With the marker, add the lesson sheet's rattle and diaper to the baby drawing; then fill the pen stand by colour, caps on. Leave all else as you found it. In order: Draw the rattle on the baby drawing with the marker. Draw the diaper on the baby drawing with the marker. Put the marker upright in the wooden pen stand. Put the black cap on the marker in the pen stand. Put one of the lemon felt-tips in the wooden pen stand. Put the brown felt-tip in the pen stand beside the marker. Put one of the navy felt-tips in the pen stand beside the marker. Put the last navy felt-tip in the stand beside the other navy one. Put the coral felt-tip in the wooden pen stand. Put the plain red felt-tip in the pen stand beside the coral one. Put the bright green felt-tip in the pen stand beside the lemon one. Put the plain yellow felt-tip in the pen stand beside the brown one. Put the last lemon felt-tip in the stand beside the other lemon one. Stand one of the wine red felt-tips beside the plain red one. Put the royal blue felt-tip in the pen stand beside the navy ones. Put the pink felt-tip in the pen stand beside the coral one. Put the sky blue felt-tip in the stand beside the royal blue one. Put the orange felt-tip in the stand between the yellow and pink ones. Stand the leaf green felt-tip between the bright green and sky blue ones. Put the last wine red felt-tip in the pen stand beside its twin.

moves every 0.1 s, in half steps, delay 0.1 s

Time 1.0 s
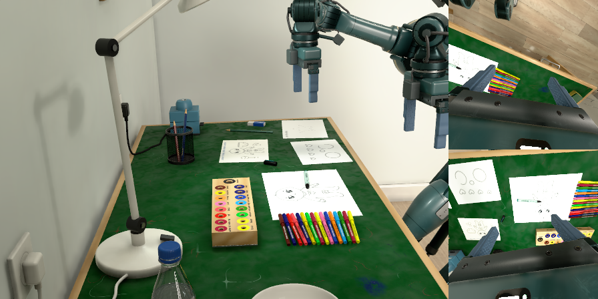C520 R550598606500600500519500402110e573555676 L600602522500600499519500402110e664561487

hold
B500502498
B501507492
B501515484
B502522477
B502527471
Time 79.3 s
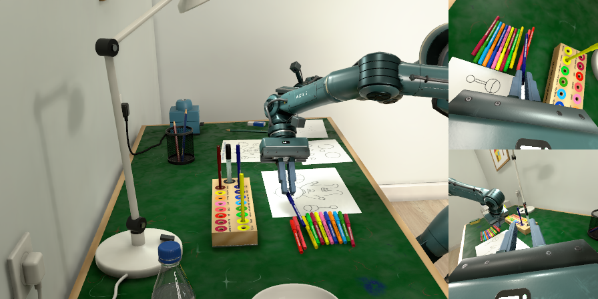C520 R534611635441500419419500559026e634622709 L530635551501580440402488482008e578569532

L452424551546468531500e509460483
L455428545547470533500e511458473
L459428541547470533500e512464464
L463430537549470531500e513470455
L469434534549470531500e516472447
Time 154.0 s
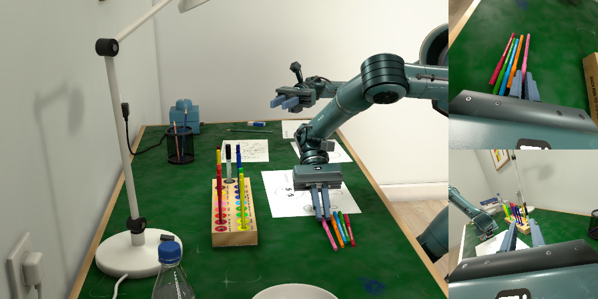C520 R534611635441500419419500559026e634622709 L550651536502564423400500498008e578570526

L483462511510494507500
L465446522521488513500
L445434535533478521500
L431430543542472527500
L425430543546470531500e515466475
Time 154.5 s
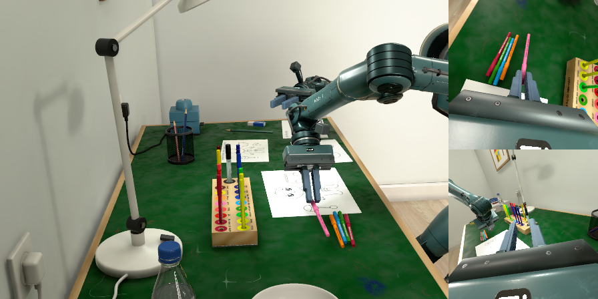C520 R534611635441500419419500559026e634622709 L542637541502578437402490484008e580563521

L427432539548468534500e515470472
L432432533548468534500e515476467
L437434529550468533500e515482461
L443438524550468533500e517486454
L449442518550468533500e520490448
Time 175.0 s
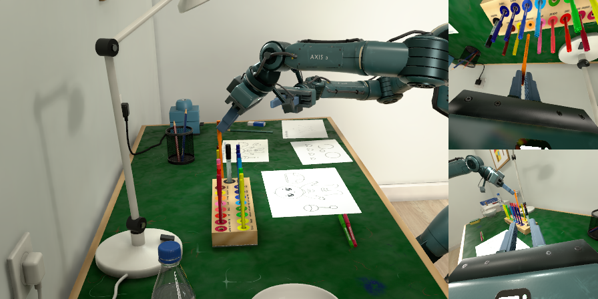C520 R534611635441500419419500559026e634622709 L496606556442577526458500409008e589559499

L503526497
L501510499
hold
hold
hold
L496512501e497500506
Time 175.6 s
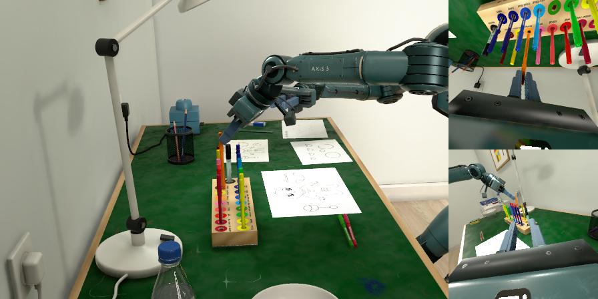C520 R534611635441500419419500559026e634622709 L496608556442577526458500409008e588561498

L492524500e494504508
L490526501
L493518501
L497512503
L497508503
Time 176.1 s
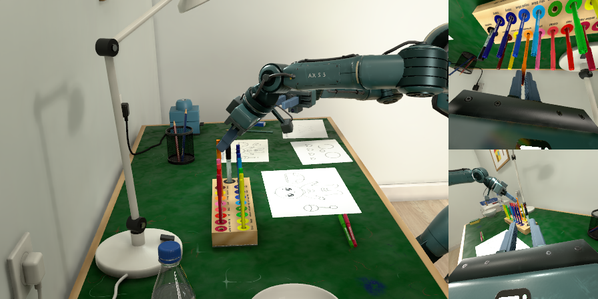C520 R534611635441500419419500559026e634622709 L495613556443578526458500409008e587563500

L496510501
L497510500
L501512501
L504514502499500501500
L504518502497500503500
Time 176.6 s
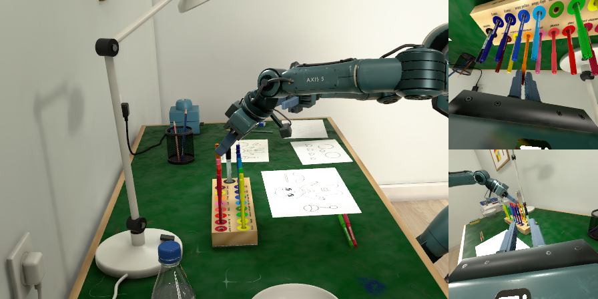C520 R534611635441500419419500559026e634622709 L494616556442577526458499409008e587564500

L504522502
L503524503
L501522501
L500514500
hold
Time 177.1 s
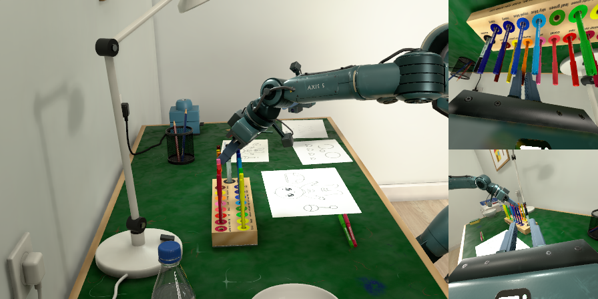C520 R534611635441500419419500559026e634622709 L495622557441577525458498409008e586566500

hold
hold
L500500500500500500510
L500500500500500500506
hold
hold
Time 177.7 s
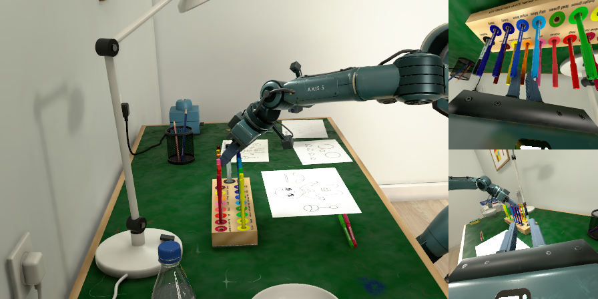C520 R534611635441500419419500559026e634622709 L495622557441577525458498409014e586566500

L501494499
L506486497
L510470496
L516454493e514470489
L530444491494502497500
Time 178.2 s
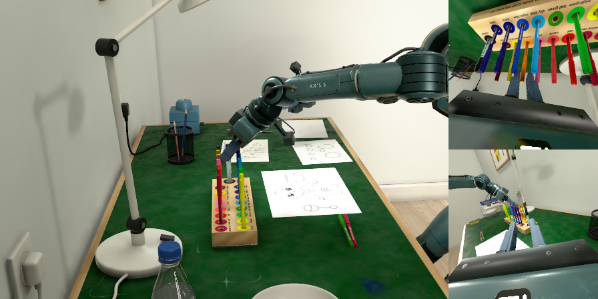C520 R534611635441500419419500559026e634622709 L497616556441577525458498409014e588562498

L550446492486508491500
L570456492478514485500
L585472491467522479500
L592494493458528473500e511460512
L588520497454530469500
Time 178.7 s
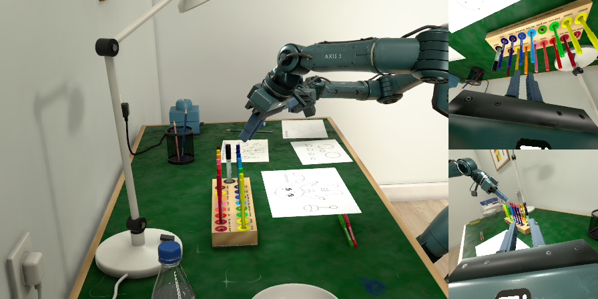C520 R534611635441500419419500559026e634622710 L516607553456589513443484419014e594552496

L584538498452530466500
L578548498449532466500
L575552498449532466500
L576554500450532467500e477494560
L575552501450532467500e477496566
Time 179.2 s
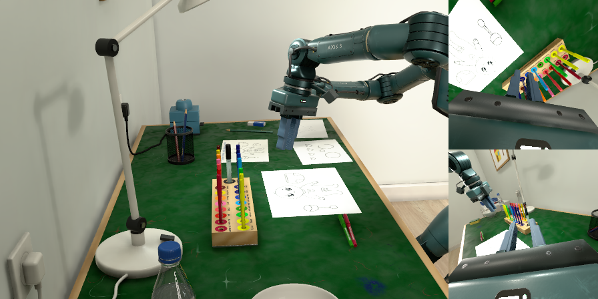C520 R534611635441500419419500559026e634622710 L537619553484596478417474450014e589549508

L574548502450532467500e475504570
L575552501452532466500e474514574
L572552501453532467500
L567552498451530469500
L555556495453528470500
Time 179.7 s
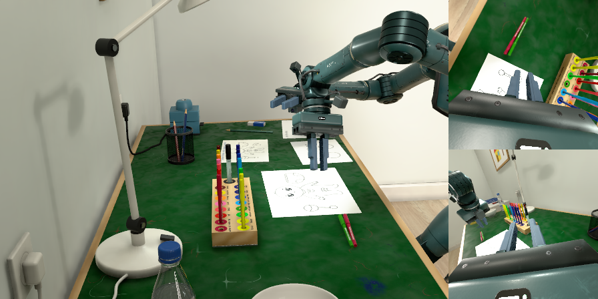C520 R534611635441500419419500559026e634622709 L556632553498579439402487487014e583553527

L537552490463524475500
L519542488475518482500
L505526490486510491500
hold
L500502500
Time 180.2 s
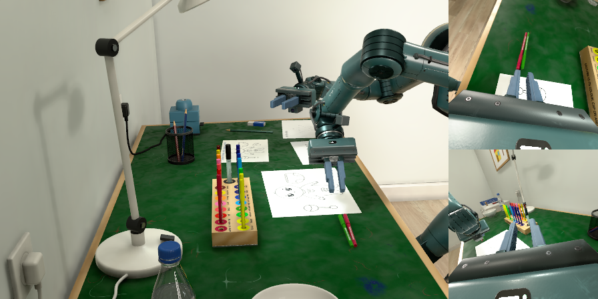C520 R534611635441500419419500559026e634622709 L561641551499564423400500502014e580561537

hold
hold
L500508494
L500520489e499506499
L502534479e497510494
L502538473
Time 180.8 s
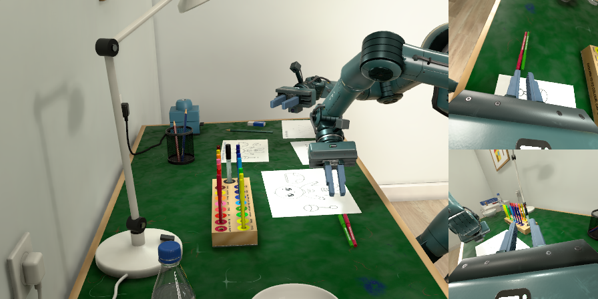C520 R534611635441500419419500559026e634622709 L561645548499564423400500502014e579563536

L501534469
L500526467e495520472
L500514467e496522460
L498504469
L498500474
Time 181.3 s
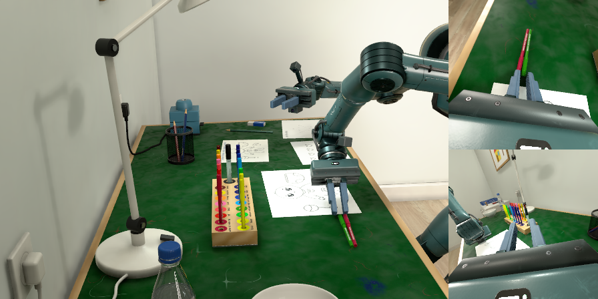C520 R534611635441500419419500559026e634622710 L561651540499564423400500502014e578567529

L499498484
L500500492
L500500497
hold
hold
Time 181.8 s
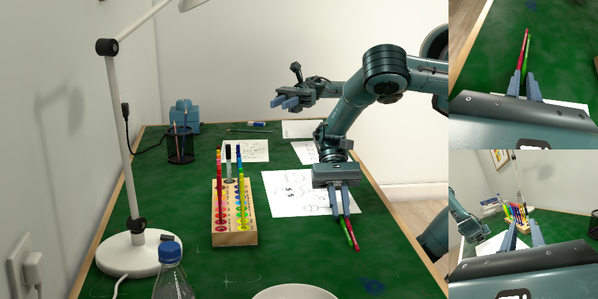C520 R534611635441500419419500559026e634622710 L561651538499564423400500502014e579567527

hold
L500500500500500500486
hold
hold
hold
L500496500
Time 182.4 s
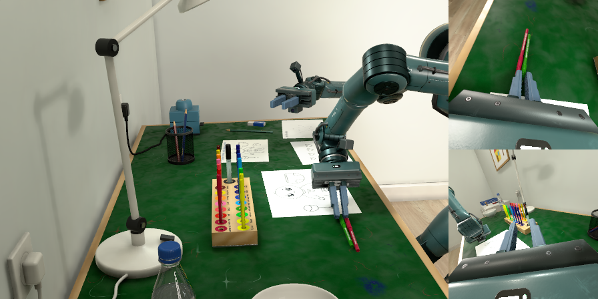C520 R534611635441500419419500559026e634622710 L561651538499564423400500502008e579567527

L500486500
L490470504506498503500
L473454512514492509500
L453440520524484516500
L433432528535476522500
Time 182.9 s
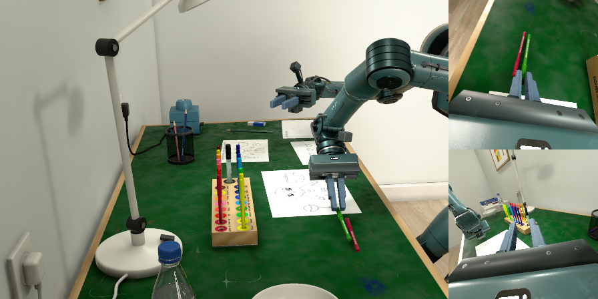C520 R534611635441500419419500559026e634622710 L556642540498572430400494495008e581561522

L423428529543470525500e520464460
L417426526547468530500e521468458
L419426522547468533500e521474455
L423428517549468531500e520484454
L427430513549468531500e521488453
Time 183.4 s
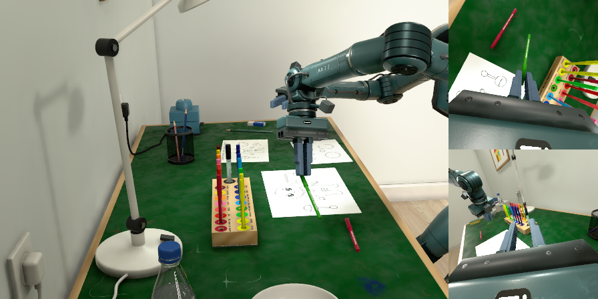C520 R534611635441500419419500559026e634622710 L535622547492593465411477461008e586553511

L430432508549468531500e523492451
L438436504549468531500e524494450
L443440501550468533500
L448450497550468533500
L452464490549468531500
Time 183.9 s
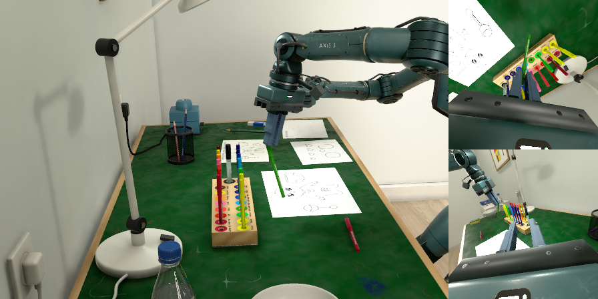C520 R534611635441500419419500559026e634622709 L520606548470596501432479430008e593553497

L455486482547468530500
L460514469544470527500
L468528466536476524500e529536446
L480528472524484516500e522526462
L491516484514492509500e512514481
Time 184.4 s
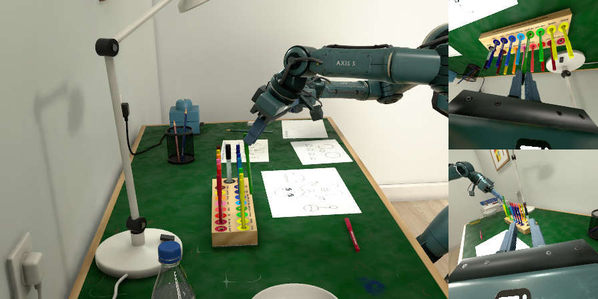C520 R534611635441500419419500559026e634622709 L509607541445580524457497410008e599561483

L496508493
hold
hold
hold
hold
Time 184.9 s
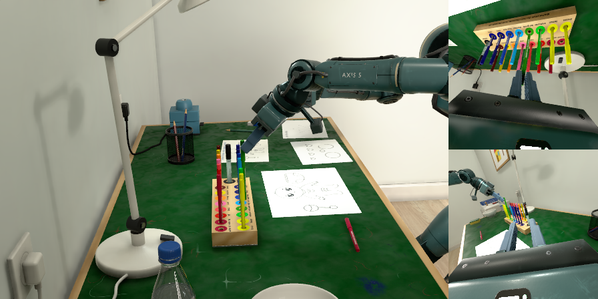C520 R534611635441500419419500559026e634622710 L508609540442577526459500409008e600562482

L497512503
L494524505
L493526504
L494518503
L496512501
L497510500
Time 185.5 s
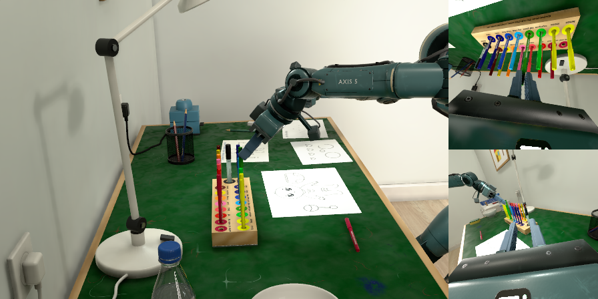C520 R534611635441500419419500559026e634622710 L507613541442577526459500409008e598564483

L497510500
L497510500
L499512501499500501500
L504514502
L504518502500500503500
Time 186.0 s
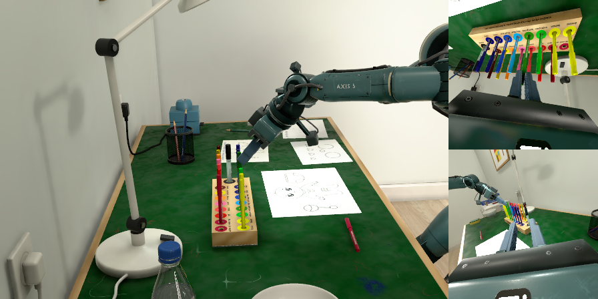C520 R534611635441500419419500559026e634622710 L506616541442577526459499409008e598565483

L506522500500500503500
L503526500
L501522499
L500514500
hold
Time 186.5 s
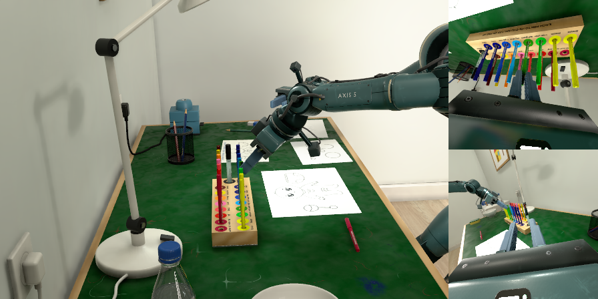C520 R534611635441500419419500559026e634622710 L507622541441576526459498409008e598567482

hold
hold
L500500500500500500510
L500500500500500500506
hold
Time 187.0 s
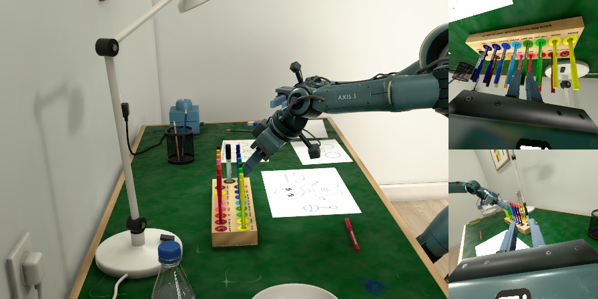C520 R534611635441500419419500559026e634622710 L507622541441576526459498409014e598567482

hold
L504494499
L510488496
L519478493494504497500e511480495
L528472495486510491500
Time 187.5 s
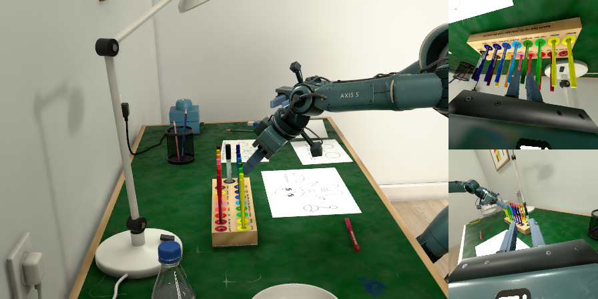C520 R534611635441500419419500559026e634622710 L510619540442578525457496410014e599565481

L538478500475516485500
L548494504464524476500
L558508509456530470500
L566518512451532469500
L573528511449532469500
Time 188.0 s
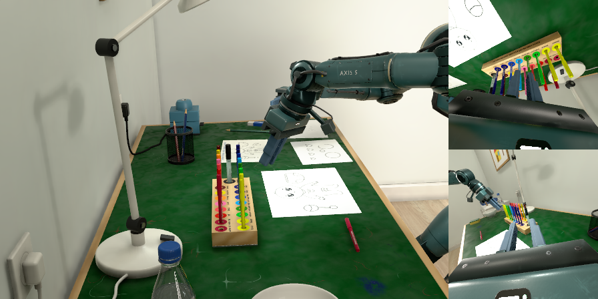C520 R534611635441500419419500559026e634622710 L523619541464593507436480425014e597558487

L576530511450532470500e476470553
L576530511451532469500
L575530512451532469500
L573530514451530469500
L576530514451530469500
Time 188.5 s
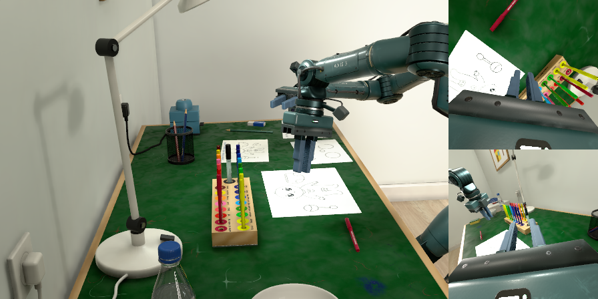C520 R534611635441500419419500559026e634622710 L543627544487594469412475459014e590553503

L576530514451532469500e471496580
L575530515451532469500e472500587
L569534512453530470500e473514588
L558542503454530472500e475530584
L541544497461526476500
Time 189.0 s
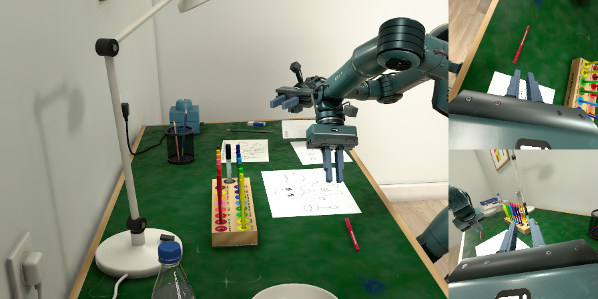C520 R534611635441500419419500559026e634622710 L563637547497571430400494498014e582555525

L520536492474518484500
L506524492485510490500
L500512494
hold
hold
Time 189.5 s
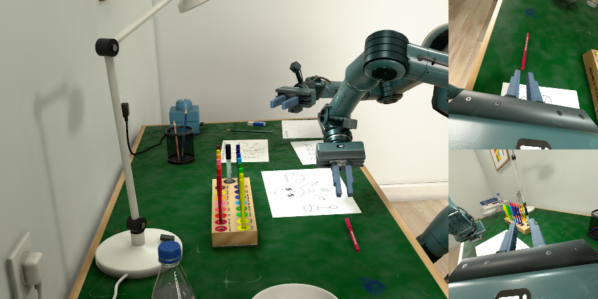C520 R534611635441500419419500559026e634622710 L564642546496564423400500505014e580561532

hold
L500504494
L499510487
L498520474
L498528463
L498530460
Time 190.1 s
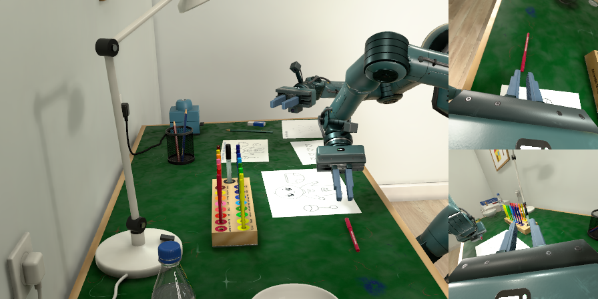C520 R534611635441500419419500559026e634622710 L564645541497564423400500504014e580562528

L498528463
L500520470
L501516477
L500510486e499514479
L500506492e498520480
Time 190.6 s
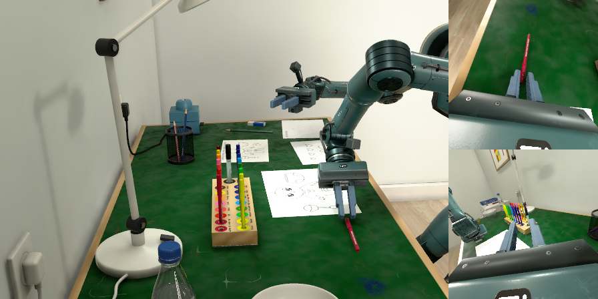C520 R534611635441500419419500559026e634622710 L564651534496564423400500504014e579566523

hold
hold
hold
L500500500500500500486
hold
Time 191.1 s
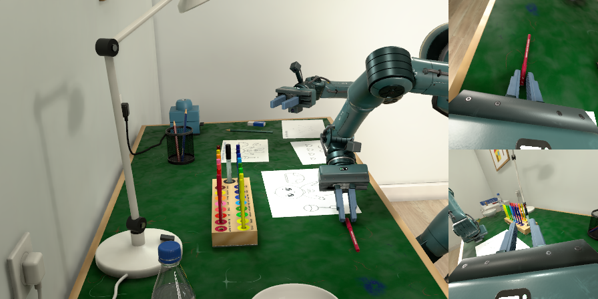C520 R534611635441500419419500559026e634622709 L564651533496564423400500504009e579567521

hold
hold
L499494499
L499486499
L490472501506496503500
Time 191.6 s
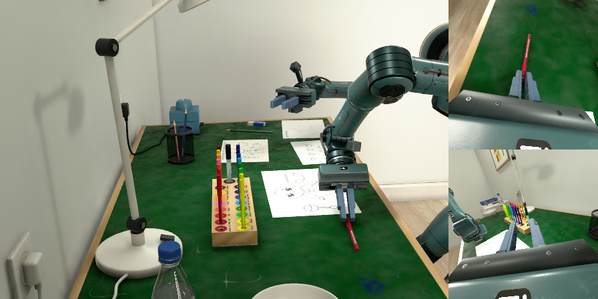C520 R534611635441500419419500559026e634622709 L564649533497564424400500504008e580566521

L474456502513492507500
L452442501524484513500
L432436498533478521500
L420432493540472525500
L417432490543470528500e534470440
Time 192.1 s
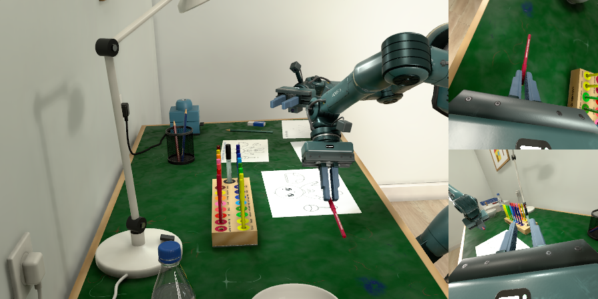C520 R534611635441500419419500559026e634622709 L550635533497581441402486486008e585557508

L416430486546470528500
L417428482547468530500
L420430473549468531500
L426432471549468531500
L432436465549466531500
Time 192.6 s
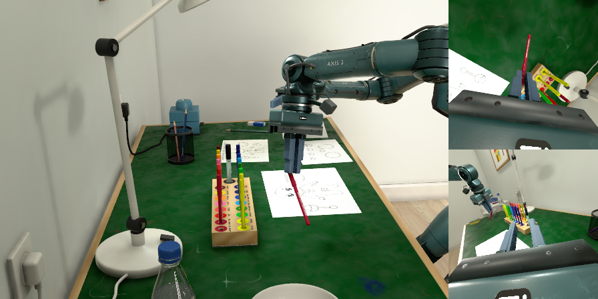C520 R534611635441500419419500559026e634622710 L527614526482597483419476446008e595555492

L435440463549466531500e535506450
L438446460549468531500
L440452457549468531500
L439468459547468530500
L429486460547468530500
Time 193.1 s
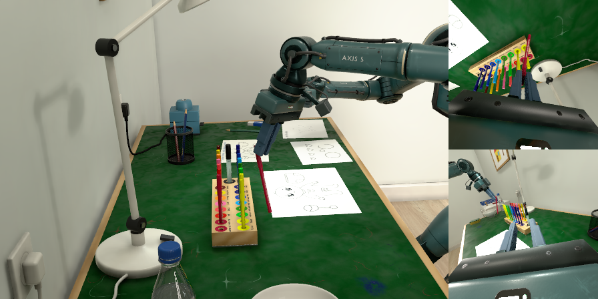C520 R534611635441500419419500559026e634622710 L512602516458590514443487419008e603560479

L429508474540472525500
L435528492529480519500e487528501
L452534510517488512500
L471528519
L488518517
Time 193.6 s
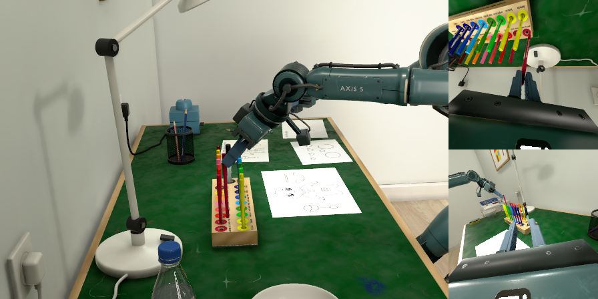C520 R534611635441500419419500559026e634622710 L497608515443578526459500409008e600567480

L497508508
L500504503500500500500
hold
hold
hold
L497512506
